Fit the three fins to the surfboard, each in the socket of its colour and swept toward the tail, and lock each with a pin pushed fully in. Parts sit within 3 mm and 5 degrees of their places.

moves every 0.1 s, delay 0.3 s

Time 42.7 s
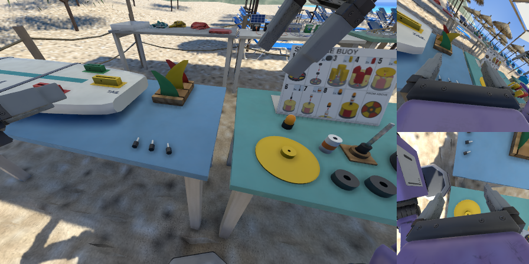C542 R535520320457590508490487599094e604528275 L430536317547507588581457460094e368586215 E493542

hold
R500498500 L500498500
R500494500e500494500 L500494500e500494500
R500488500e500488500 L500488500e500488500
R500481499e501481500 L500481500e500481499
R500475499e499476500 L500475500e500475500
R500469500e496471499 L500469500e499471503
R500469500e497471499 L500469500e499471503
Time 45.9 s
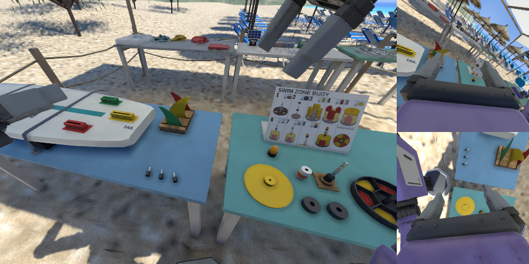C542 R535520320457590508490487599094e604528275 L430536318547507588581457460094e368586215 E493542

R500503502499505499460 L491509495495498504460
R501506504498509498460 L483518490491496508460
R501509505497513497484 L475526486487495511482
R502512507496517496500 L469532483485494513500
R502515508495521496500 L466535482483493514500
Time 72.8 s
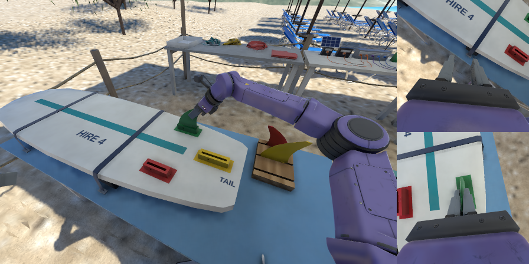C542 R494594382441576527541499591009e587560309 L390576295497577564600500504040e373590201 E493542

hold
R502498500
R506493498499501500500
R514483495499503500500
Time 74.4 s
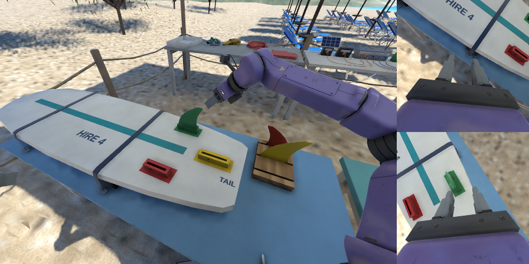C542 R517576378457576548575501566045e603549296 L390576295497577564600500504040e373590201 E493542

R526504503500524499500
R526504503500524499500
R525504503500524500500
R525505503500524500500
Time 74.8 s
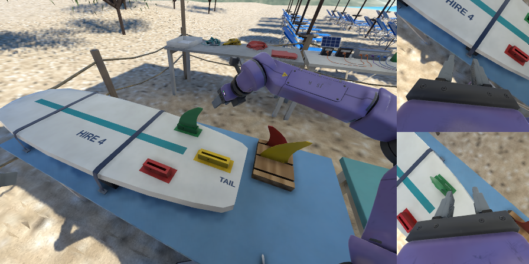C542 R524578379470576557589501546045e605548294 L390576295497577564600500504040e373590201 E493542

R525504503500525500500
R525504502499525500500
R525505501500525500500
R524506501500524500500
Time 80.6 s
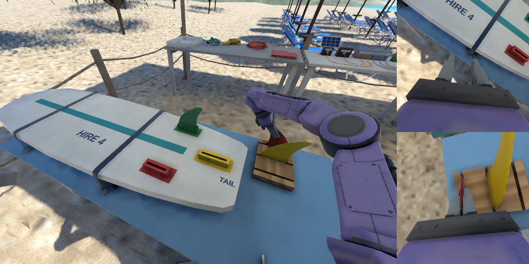C542 R594618374559577474460500408009e585557309 L390576295497577564600500504040e373590201 E493542

R482436510500485500500
R481439510500484499500
R485452509500487499500
R489466506500490499500
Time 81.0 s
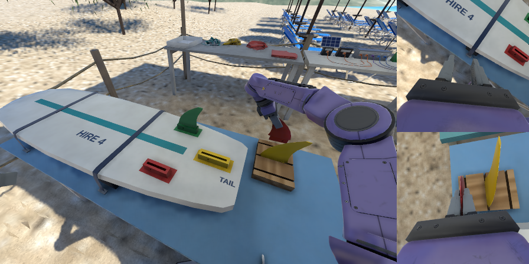C542 R592602375560577479468500405009e582549307 L390576295497577564600500504040e373590201 E493542

R494482504500495500500
hold
hold
hold
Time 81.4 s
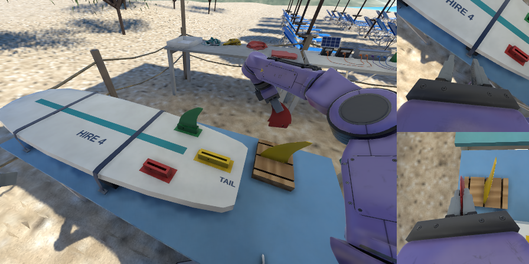C542 R586584379563577489483500401009e577541305 L390576295497577564600500504040e374590201 E493542

R498499499500498500500
R494498497500495500500
R488495494500489500500
R481492491500484500500
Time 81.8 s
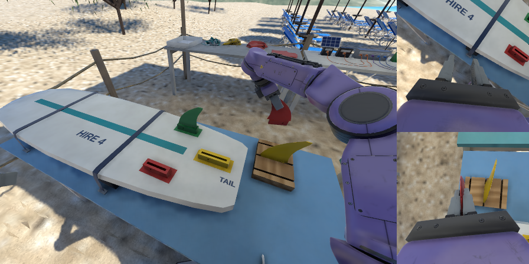C542 R586582379563577491485500401009e577540304 L390576295497577564600500504040e373590201 E493542

R476488490500480500500
R472487489500478500500
R471487488500477500500
R469487488500477500500
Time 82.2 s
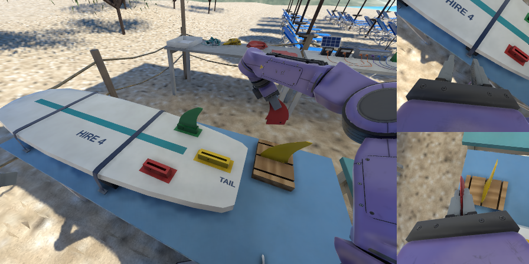C542 R580580377564577501502500400009e581536300 L390576295497577564600500504040e373590201 E493542

R470487487500477500500
R469488488500476500500
R469491487500476500500
R468494487500476500500
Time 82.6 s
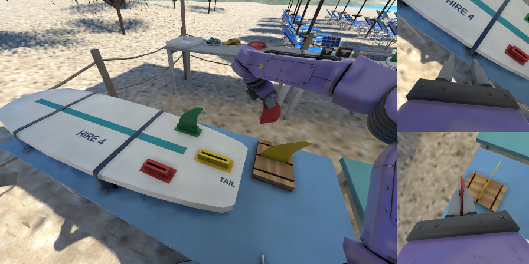C542 R570576373562576519529500404009e585531295 L390576295497577564600500504040e373590201 E493542

R467496487499477500500
R466497487499476500500
R466499486499476500500
R466500486500476500500
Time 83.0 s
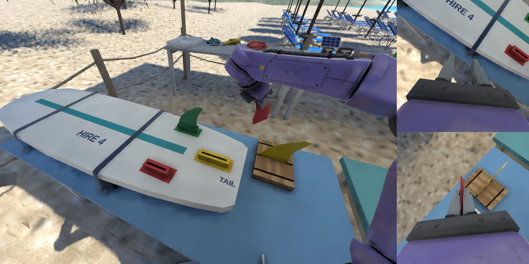C542 R559573369554576535554500416009e589529291 L390576295497577564600500504040e373590201 E493542

R466500485500476500500
R465499486500476501500
R465499485500476501500
R465499485500476500500
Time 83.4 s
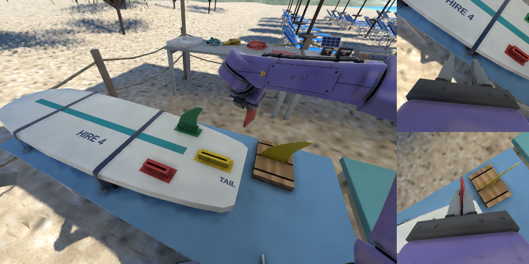C542 R547573364542576549576500435009e593530289 L390576295497577564600500504040e373590201 E493542

R465500485500477500500
R465500485500476500500
R465499485500476501500
R465499484500476500500
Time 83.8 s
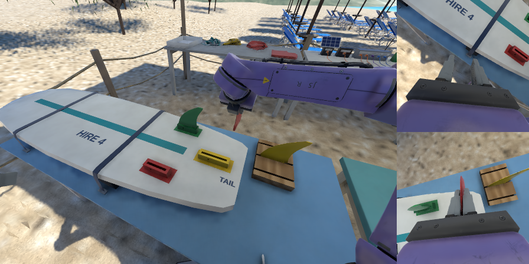C542 R535573359527576558591500458009e595531288 L390576295497577564600500504040e373590201 E493542

R465499483500476500500
R465500483500476500500
R464500483500476500500
R465500483500476500500
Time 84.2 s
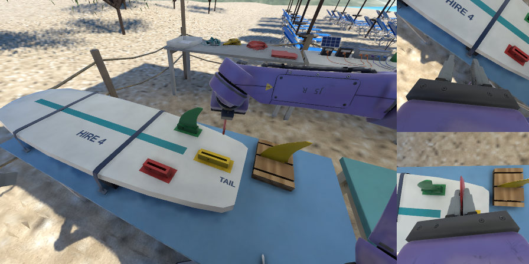C542 R525573354512576563598500482009e596532288 L390576295497577564600500504040e373590201 E493542

R464499483500476501500
R465499483500476501500
R465499482499476501500
R465499482500476500500
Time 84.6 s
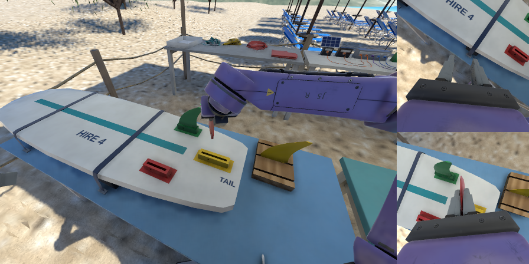C542 R511572348492576564599499513009e596534290 L390576295497577564600500504040e373590201 E493542

R465499482500476500500
R465500482500476500500
R465500481500476500500
R465501481500476500500
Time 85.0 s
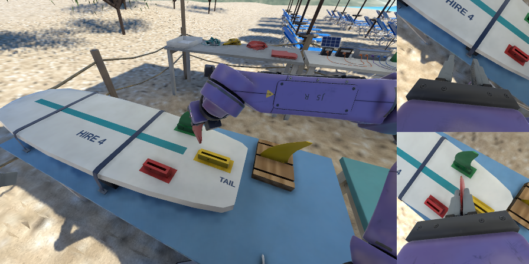C542 R499572342474577559591500540009e595536293 L390576295497577564600500504040e373590201 E493542

R465502481500476501500
R466504481500476501500
R467506480500476501500
R468508480500476500500
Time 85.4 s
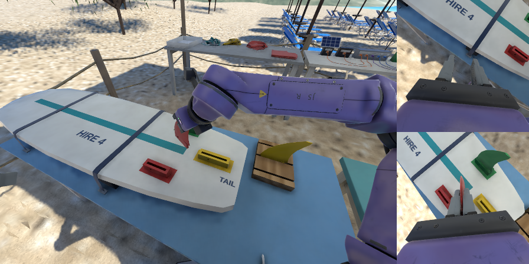C542 R487573335459577549577499564009e592538296 L390576295497577564600500504040e373590201 E493542

R469509481500477500500
R471511483500479500500
R476516486500483501500
R483521489500488500500
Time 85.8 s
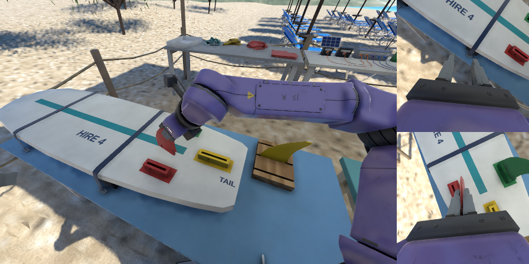C542 R476575329447577536556500583009e588541301 L390576295497577564600500504040e373590201 E493542

R491523494500493500500
R497521497
R500516499
R501509500
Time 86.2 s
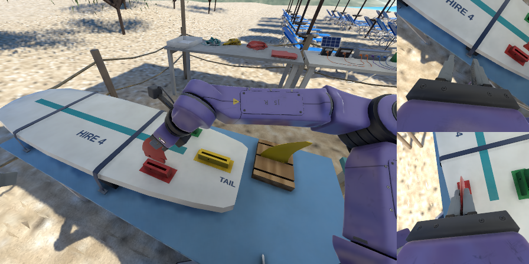C542 R469580325442577527542500591009e585544304 L390576295497577564600500504040e374590201 E493542

R500504500
hold
hold
hold
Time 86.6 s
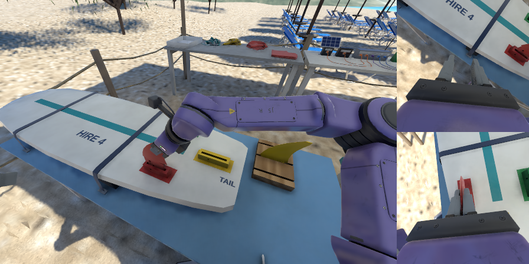C542 R469585325441577526540500592009e585546305 L390576295497577564600500504040e373590201 E493542

hold
R500502499
R500504499
R500506499
R501506500
R501507500
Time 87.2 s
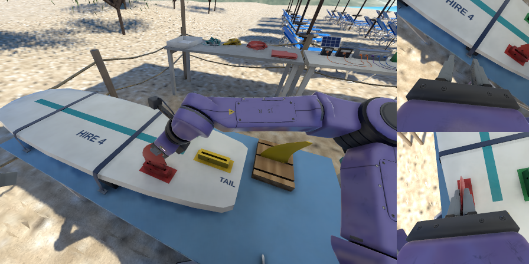C542 R469586325441577526540500591009e585546305 L390576295497577564600500504040e373590201 E493542

R501507500
R500507499
R500507500
R500507500
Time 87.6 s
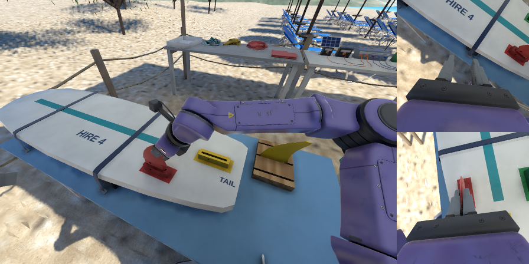C542 R469588325441577526540500592009e585547305 L390576295497577564600500504040e373590201 E493542

R500507500
R500507499
R500507499
R500507500
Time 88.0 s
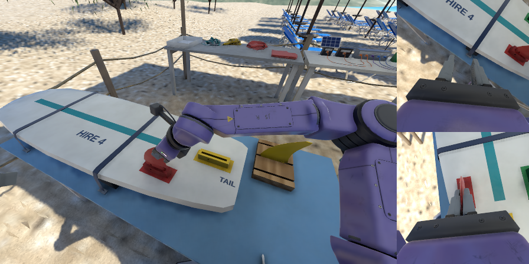C542 R469591325442577526540500591009e585548306 L390576295497577564600500504040e373590201 E493542

R500507500
R500507500
R501506500
hold
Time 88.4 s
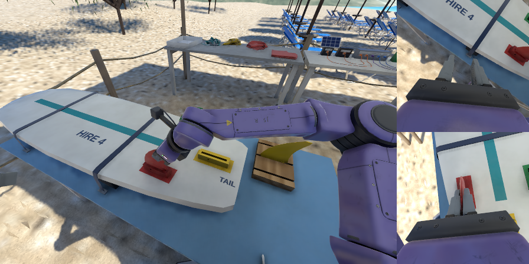C542 R469593324442577526540500591009e585549306 L390576295497577564600500504040e373590201 E493542

R500503500
R500500500500500500500
hold
hold
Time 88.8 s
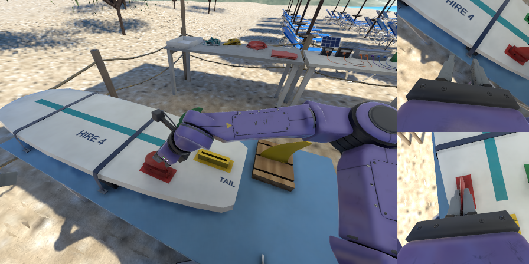C542 R469594325441576527540499591009e585550307 L390576295497577564600500504040e373590201 E493542

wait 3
R500500500499500500510
R500500500499500500505
hold
hold
R500499500
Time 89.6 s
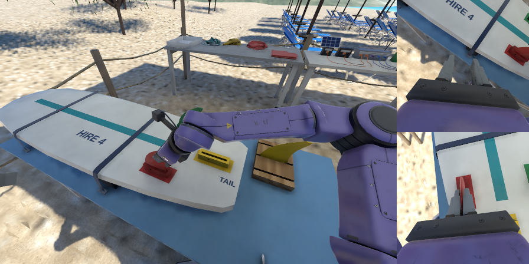C542 R469594324441576526540500591018e585549307 L390576295497577564600500504040e373590201 E493542

R504495499
R509487496
R518475492
R526464489500499500531
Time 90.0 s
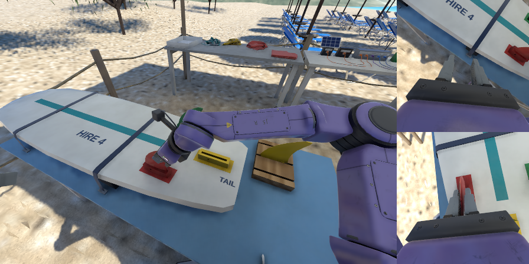C542 R469594324441577526540500591014e585550307 L390576295497577564600500504040e373590201 E493542

R535458487
R543458489
R551467494
R558478501
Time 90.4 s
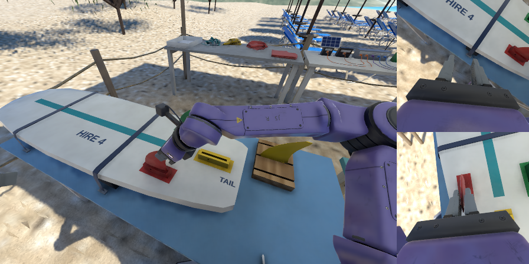C542 R475586322441576526540500592031e593547302 L390576295497577564600500504040e374590201 E493542

R564490507
R568498511
R570502513
R571503513
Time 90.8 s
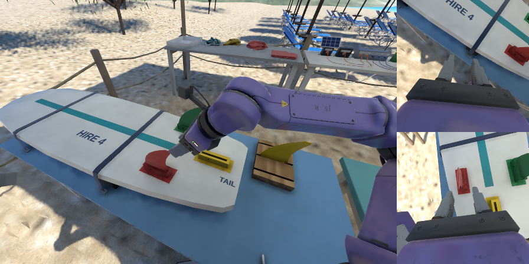C542 R492575320441576526540500592045e609550292 L390576295497577564600500504040e374590201 E493542

R571503513
R571503513
R571503514
R570504514
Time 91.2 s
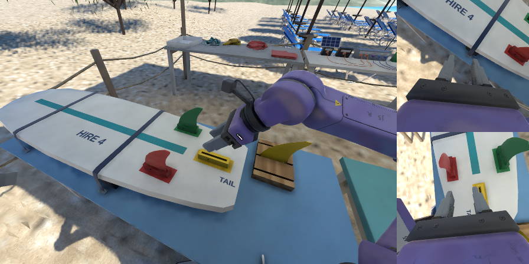C542 R512575324440576526540500592045e620558282 L390576295497577564600500504040e373590201 E493542

R570506514
R570508514
R570511514
R570512513
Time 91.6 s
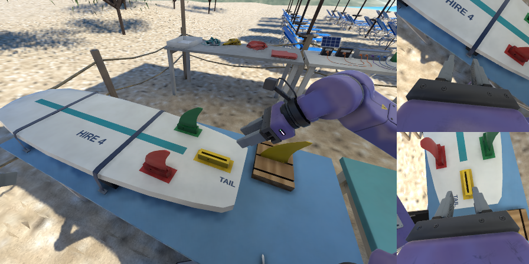C542 R536576328440576525539500592045e630568267 L390576295497577564600500504040e373590201 E493542

R570514513
R570515513
R570516514
R570515514
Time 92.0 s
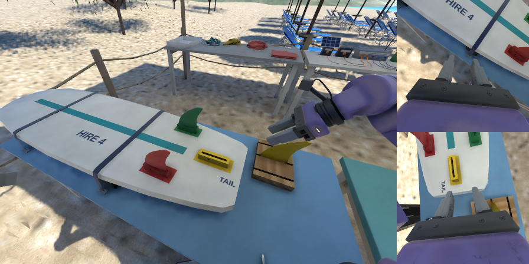C542 R562579333440576525539500592045e634577254 L390576295497577564600500504040e373590201 E493542

R570515514
R569515513499501499500
R564517513
R556518513
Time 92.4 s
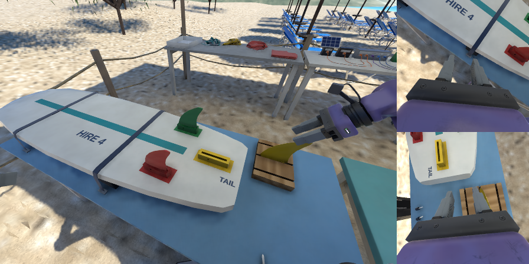C542 R583583337440576525539500592045e634580251 L390576295497577564600500504040e373590201 E493542

R538521513
R520522511
R503522509
R495518507500500499500
